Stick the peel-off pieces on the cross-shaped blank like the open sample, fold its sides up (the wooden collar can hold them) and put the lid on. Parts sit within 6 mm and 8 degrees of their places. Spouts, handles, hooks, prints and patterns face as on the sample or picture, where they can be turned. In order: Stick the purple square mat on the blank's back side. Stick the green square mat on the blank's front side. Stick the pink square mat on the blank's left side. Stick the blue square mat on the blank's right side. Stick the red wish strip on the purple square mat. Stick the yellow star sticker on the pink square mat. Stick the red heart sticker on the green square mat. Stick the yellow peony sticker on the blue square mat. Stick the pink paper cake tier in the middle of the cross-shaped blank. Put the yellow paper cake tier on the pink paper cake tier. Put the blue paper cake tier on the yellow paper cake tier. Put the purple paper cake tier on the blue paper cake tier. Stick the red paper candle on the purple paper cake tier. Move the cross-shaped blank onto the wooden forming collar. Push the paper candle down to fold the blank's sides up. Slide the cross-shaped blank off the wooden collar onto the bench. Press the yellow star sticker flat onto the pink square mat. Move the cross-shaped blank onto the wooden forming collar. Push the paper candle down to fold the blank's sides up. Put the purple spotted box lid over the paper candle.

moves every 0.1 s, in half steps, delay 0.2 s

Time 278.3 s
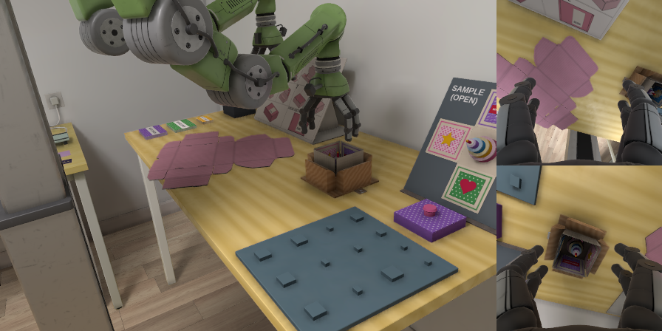C523 R546581482500600501429500570108t518438647i518562647m482561647r482439647e494534425 L514557553500600500573500431126t518574647i518426647m482426647r482574647e454511507

R498498498500520500500
R500498498500508500500
R500498498500502500500
hold
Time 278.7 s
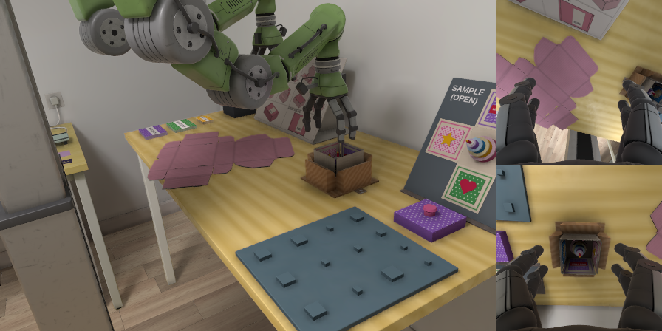C523 R546581482500600500450500587108t518438647i518562647m482561647r482439647e494534426 L514557553500600500573500431126t518574647i518426647m482426647r482574647e454511507

R498498498
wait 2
R507500483
R518500466
R530502444500502500500
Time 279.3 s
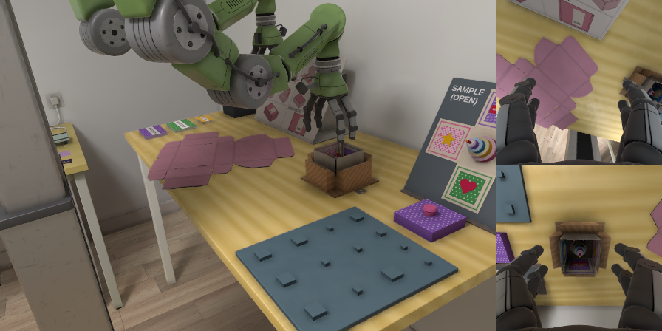C523 R546581482500600500451500587108t518438647i518562647m482561647r482439647e494534426 L514557553500600500573500431126t518574647i518426647m482426647r482574647e454511507

R539504427
R546504417
R552504409500502500500
R552504407
